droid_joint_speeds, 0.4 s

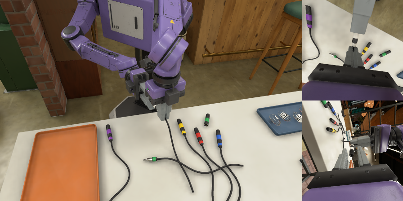R joints 72 -15 91 72 -27 33 -8, 480 371 75, 52 86 0, 0 0 100, 32. L joints 148 1 -29 87 37 -77 48, 515 431 79, 0 0 -100, -85 52 0, 4. Torso joints 603. Camera 898 625 524, -63 -39 -67, -54 84 1

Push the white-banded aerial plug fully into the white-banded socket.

[0.04, 0.20, 0.00, 0.19, 0.04, 0.04, -0.01, 0.66, -0.14, 0.14, -0.02, -0.19, -0.03, -0.01, -0.06, 1.00, 0.000]
